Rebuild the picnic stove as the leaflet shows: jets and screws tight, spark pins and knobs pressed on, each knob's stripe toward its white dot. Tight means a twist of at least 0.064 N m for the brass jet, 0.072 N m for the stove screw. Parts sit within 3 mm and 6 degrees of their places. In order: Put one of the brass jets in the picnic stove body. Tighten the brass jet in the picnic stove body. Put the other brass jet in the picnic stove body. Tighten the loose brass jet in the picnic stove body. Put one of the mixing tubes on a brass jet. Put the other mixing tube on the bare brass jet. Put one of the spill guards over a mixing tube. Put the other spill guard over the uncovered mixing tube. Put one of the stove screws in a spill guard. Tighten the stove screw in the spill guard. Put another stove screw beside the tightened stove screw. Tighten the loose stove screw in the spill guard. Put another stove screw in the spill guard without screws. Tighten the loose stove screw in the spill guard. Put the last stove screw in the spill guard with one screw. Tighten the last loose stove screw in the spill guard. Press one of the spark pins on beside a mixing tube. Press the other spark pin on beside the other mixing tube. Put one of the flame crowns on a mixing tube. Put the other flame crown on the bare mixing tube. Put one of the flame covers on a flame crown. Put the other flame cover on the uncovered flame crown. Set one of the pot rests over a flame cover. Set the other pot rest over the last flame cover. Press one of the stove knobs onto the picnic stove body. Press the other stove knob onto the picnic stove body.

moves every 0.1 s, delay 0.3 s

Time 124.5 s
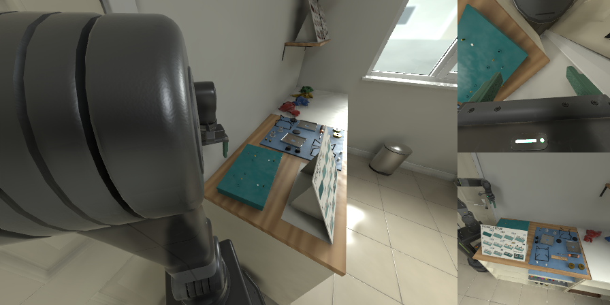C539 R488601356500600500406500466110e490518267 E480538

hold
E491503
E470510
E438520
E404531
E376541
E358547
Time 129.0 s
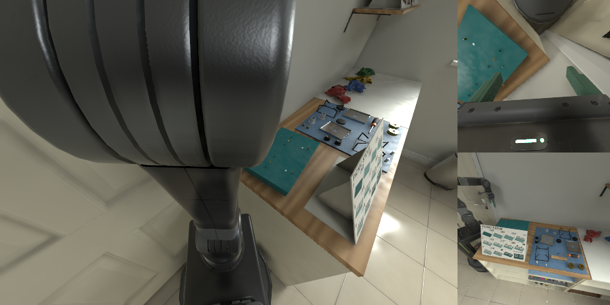C547 R519598357500600500401500489110e500515270 E494546

R499478500e500479500
R500480500e500479500
R500480500e500479500
R500479500e500479500
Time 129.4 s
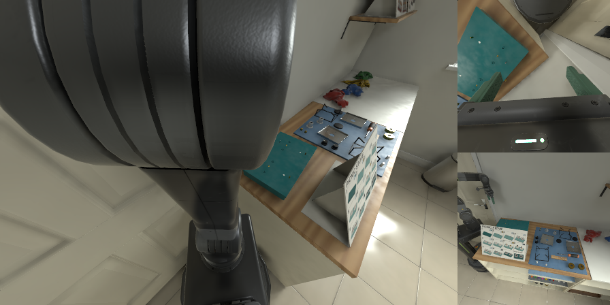C547 R519596357500600500401500489110e500515270 E494546

R500478500e500479500
R500480500e500479500
R500479500e500479500
R500479500e500479500
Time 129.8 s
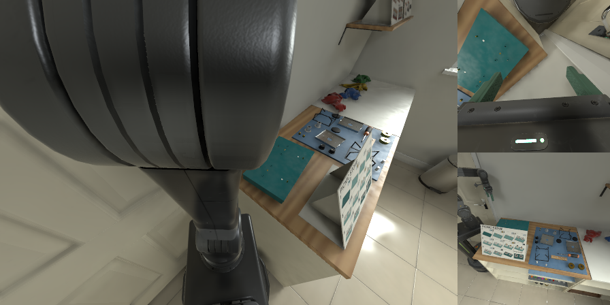C547 R519596357500600500401500489110e500515270 E494546

R500480500e500479500
R500483500e500479501
R499488500e500481502
hold
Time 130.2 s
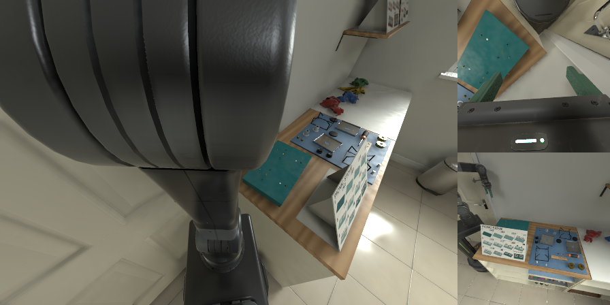C547 R519596357500600500401500489110e500515270 E494546

R500499500
hold
hold
hold
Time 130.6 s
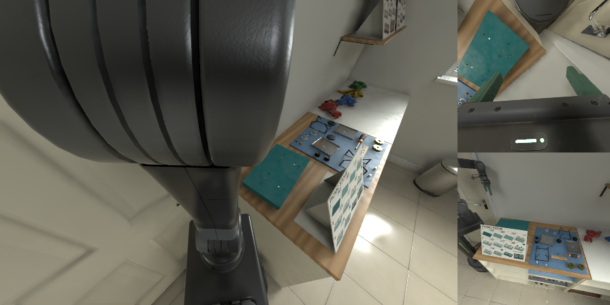C547 R519598357500600500401500489110e500515270 E494546

hold
B497500502
B491499505
B485498508
B478496511
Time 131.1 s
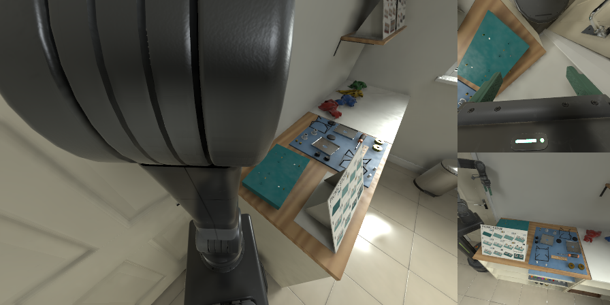C547 R519598357500600500401500489110e500515270 E494546

B472495515
B466495519
B461494522
B456493524
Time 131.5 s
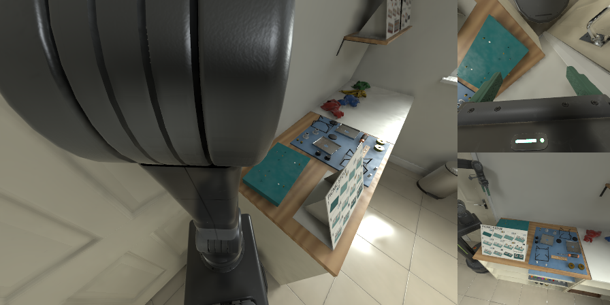C547 R519598357500600500401500489110e499515271 E494546

B451492527
B446491529
B442490532
B438489534
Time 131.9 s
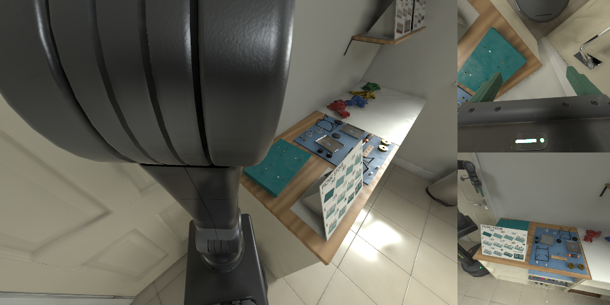C547 R519598357500600500401500489110e500515270 E494546

B435488536
B432488537
B430488538
B428488539
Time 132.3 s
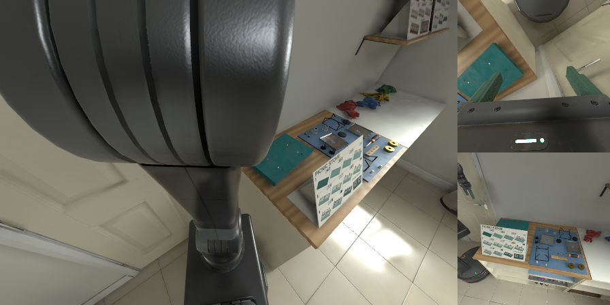C547 R519598357500600500401500489110e499515273 E494546

B427487540
B427486541
B427486541
B427487540
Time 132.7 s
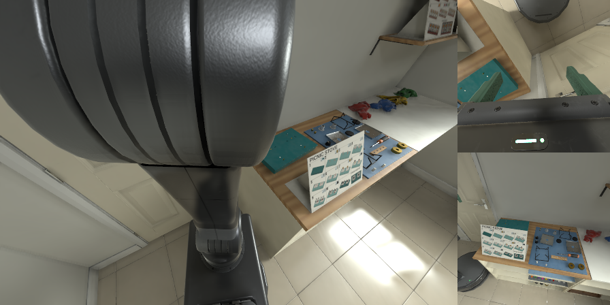C547 R519598357500600500401500489110e499515274 E494546

B428488540
B429488539
B431488538
B434488536
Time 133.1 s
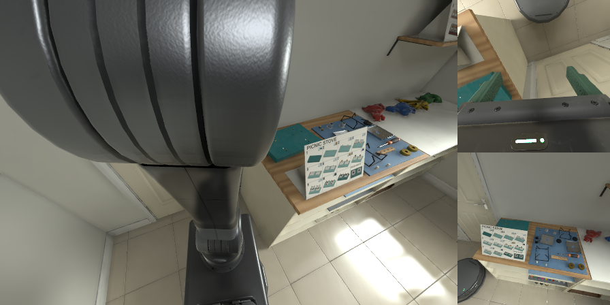C547 R519598357500600500401500489110e499515274 E494546

B438489534
B441490532
B445491530
B450491528
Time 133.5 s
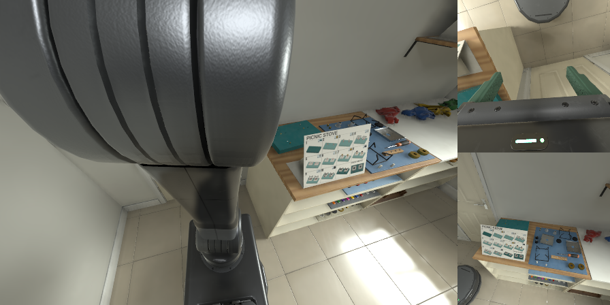C547 R519598357500600500401500489110e499515274 E494546

B455492525
B460493522
B465495519
B471496516
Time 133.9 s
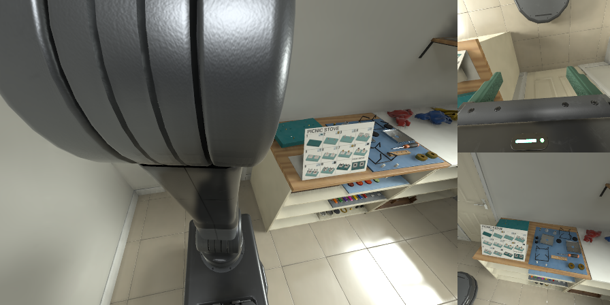C547 R519598357500600500401500489110e499515273 E494546

B477497513
B483497509
B489498506
hold
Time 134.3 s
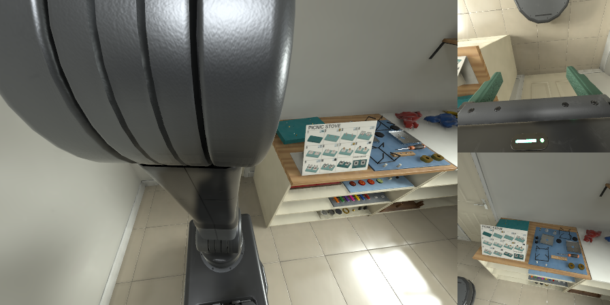C547 R519598357500600500401500489110e499515272 E494546

B500498501
B501493500
B501487500
B501481500
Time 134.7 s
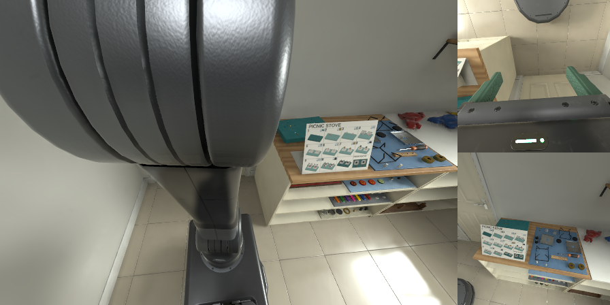C547 R519598357500600500401500489110e499515271 E494546

B501475500
B502470500
B502466500
B503461500
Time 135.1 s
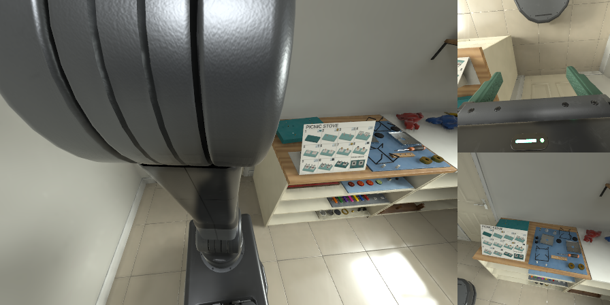C547 R519598357500600500401500489110e499515270 E494546

B503456500
B503451500
B503447501
B503444501
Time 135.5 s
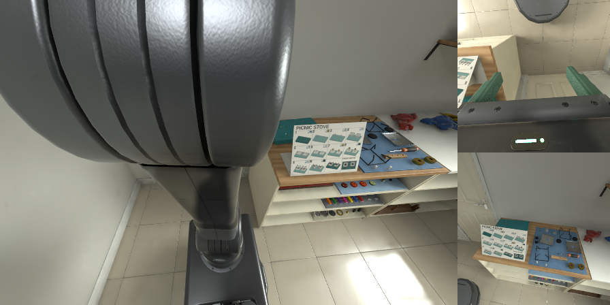C547 R519598357500600500401500489110e500515270 E494546

B504440500
B504437500
B504434501
B504431501
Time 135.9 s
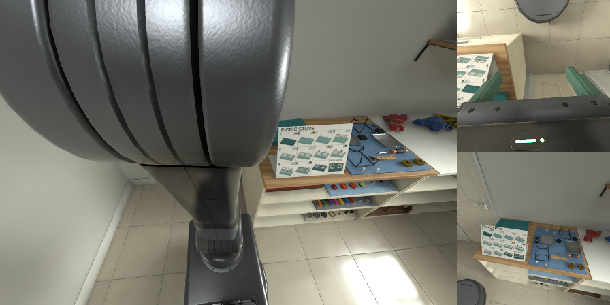C547 R519598357500600500401500489110e500515270 E494546

B504429500
B505428500
B505426501
B505425501
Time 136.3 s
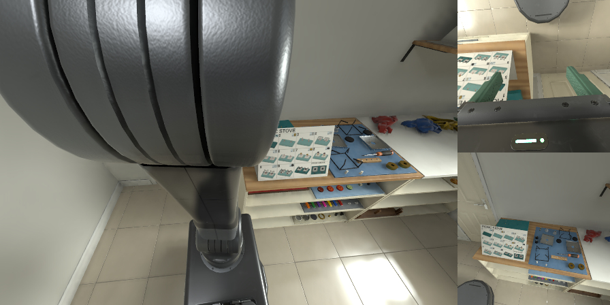C547 R519598357500600500401500489110e500515270 E494546

B504424500
B504424500
B505425501
B505426501
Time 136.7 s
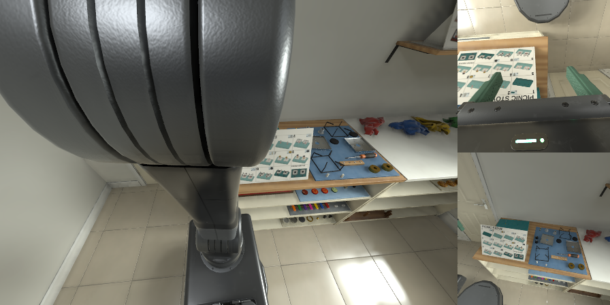C547 R519598357500600500401500489110e500515270 E494546

B505426500
B504427500
B504430501
B504432501
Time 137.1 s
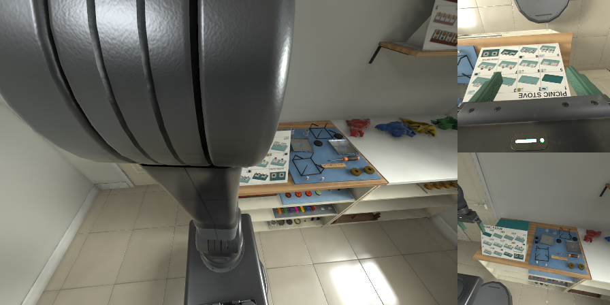C547 R519598357500600500401500489110e496515269 E494546

B504435500
B504438500
B504441501
B504444501
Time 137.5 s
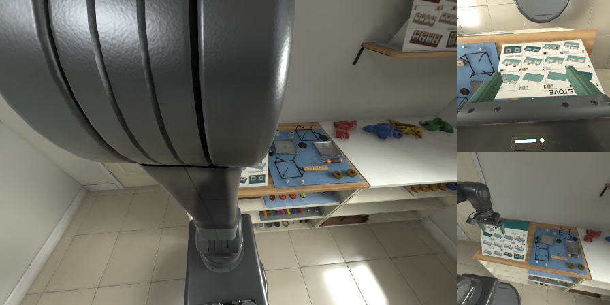C547 R519598357500600500401500489110e496515270 E494546

B503448500
B503453500
B502457500
B502462500
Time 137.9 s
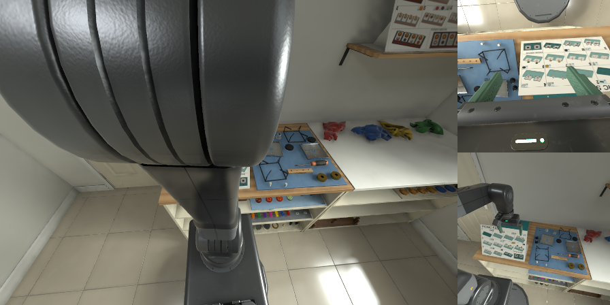C547 R519598357500600500401500489110e499515270 E494546

B502467500
B502472501
B502477501
B501483500
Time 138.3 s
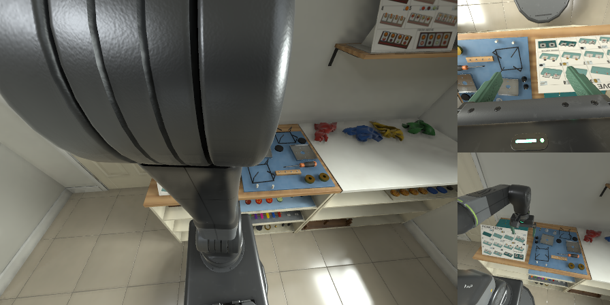C547 R519598357500600500401500489110e497515270 E494546

B501488500
hold
hold
hold
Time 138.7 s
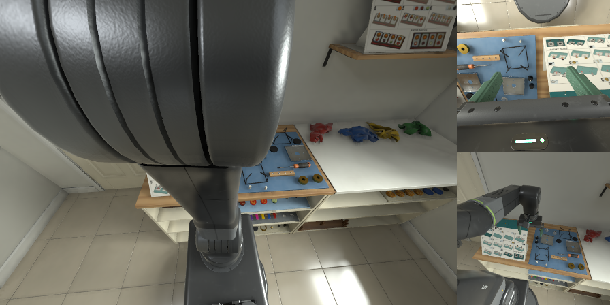C547 R519598357500600500401500489110e499515270 E494546

hold
hold
hold
R500504508500500500460
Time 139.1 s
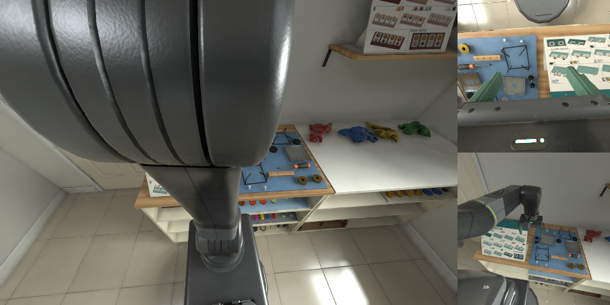C547 R519598357500600500401500489110e500515270 E494546

R500510517500499500460
R501516529500498500460
R501521537500497500460
R501525543500497500460
R501526546500497500473
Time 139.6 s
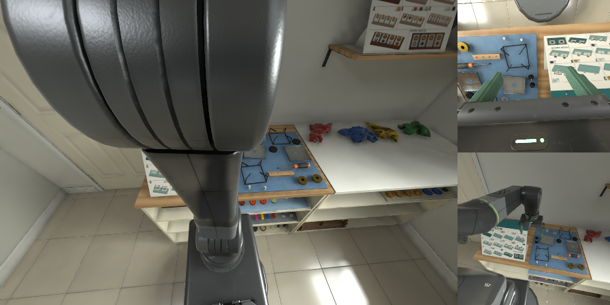C547 R519600361500600500401500488098e500514275 E494546

R501527547501497500500
R501527546501497500500
R501526546501497500500
R501526546501497500500
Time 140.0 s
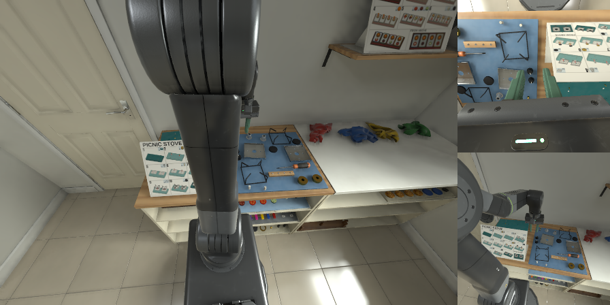C547 R519609375500600499401500484030e500515296 E494546

R501526546501497500500
R501526546501497500500
R501526546501497500500
R501526545501497500500
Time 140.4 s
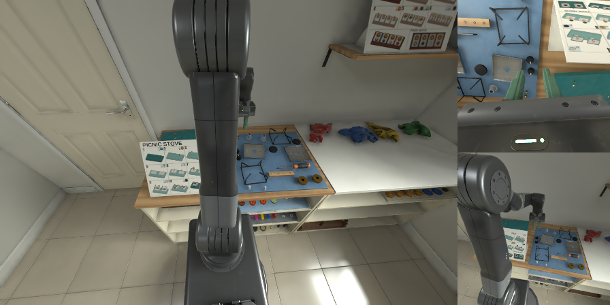C547 R520622398500600499402500479030e501520318 E494546

R501526545501497500500
R502525545501497500500
R502525545501497500500
R501526546501497500500
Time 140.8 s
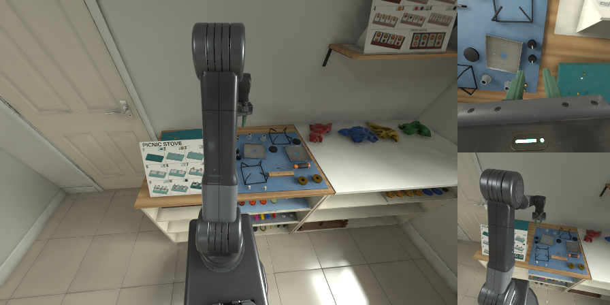C547 R520633417500600499403500475030e502529339 E494546

R501526546
R501526545501498499500
R501528543501497499500
R501531540501497500500
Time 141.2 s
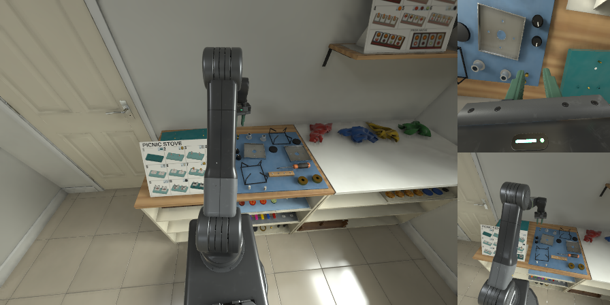C547 R521645437500600500404499471030e502543357 E494546

R501535532501498500500
R500537521501498500500
R500530510
R500520503
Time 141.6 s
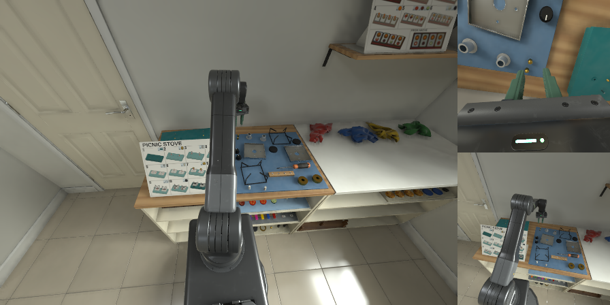C547 R521657456500600500406500467030e503562373 E494546

R500509499
R499503499
hold
hold
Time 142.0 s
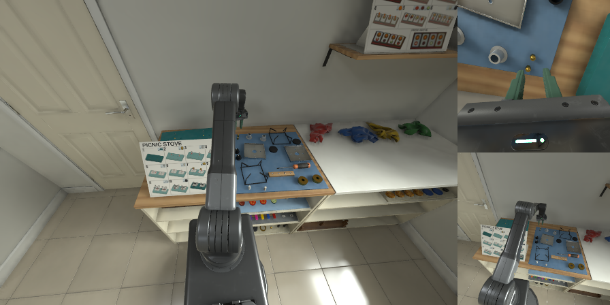C547 R522670462500600500406500466030e503573379 E494546

hold
hold
R500499498
R500498498
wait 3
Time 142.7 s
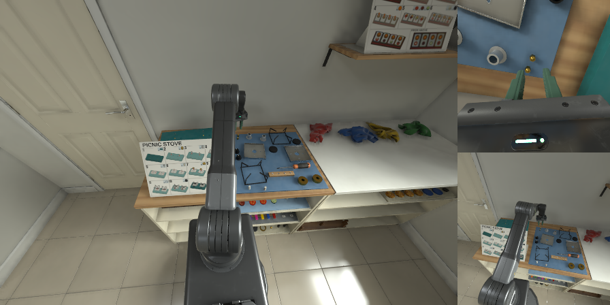C547 R522671462500600500406500466030e503573380 E494546

R500507499
R500515499
R500521499
R500522499500500500500
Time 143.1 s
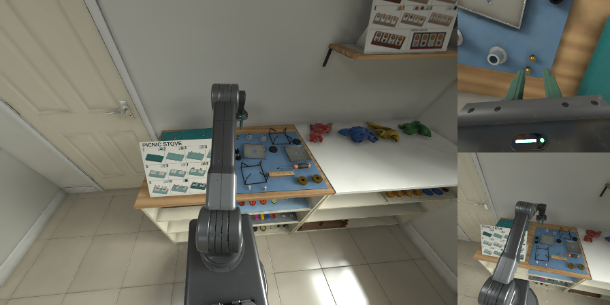C547 R522671462500600500406500466030e503573379 E494546

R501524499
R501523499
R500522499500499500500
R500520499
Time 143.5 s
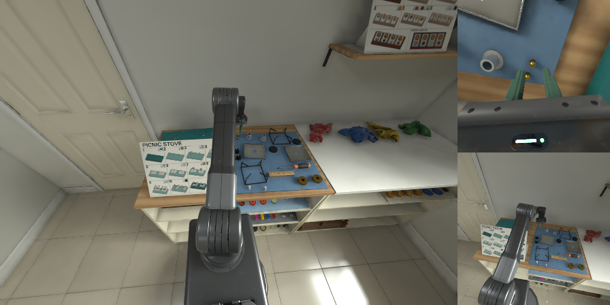C547 R522681462500600500406500466030e503577382 E494546

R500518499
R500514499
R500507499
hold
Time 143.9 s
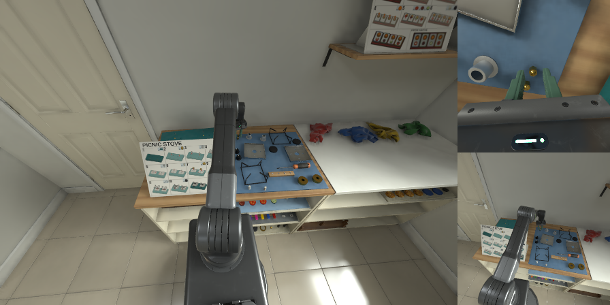C547 R522690462500600500406500465030e503583384 E494546

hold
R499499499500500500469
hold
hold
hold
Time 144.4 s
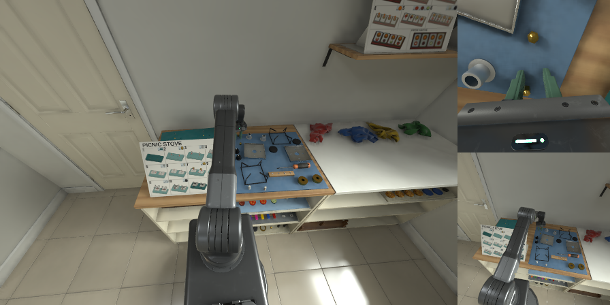C547 R522693462500600500406500465030e503586385 E494546

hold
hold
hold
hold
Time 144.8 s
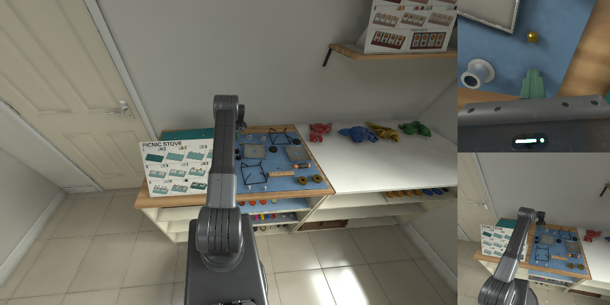C547 R522693462500600500406500465000e503586385 E494546

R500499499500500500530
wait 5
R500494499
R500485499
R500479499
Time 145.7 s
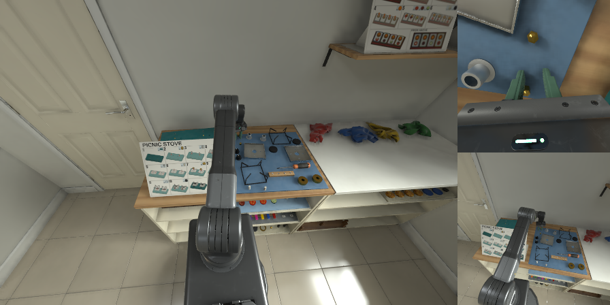C547 R522693462500600499406500465030e503586385 E494546

R499478499
R499483499
R500492499
R500498499
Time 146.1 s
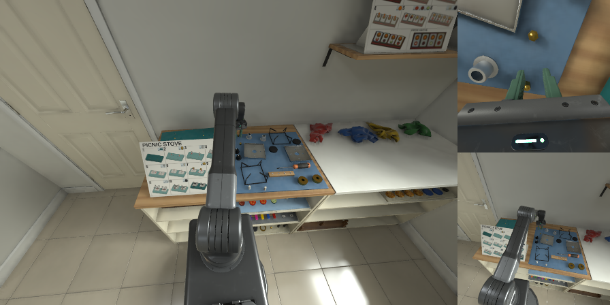C547 R522688462500600500406500465030e503583384 E494546

hold
hold
R500498498500497500500
R501498496500493500500
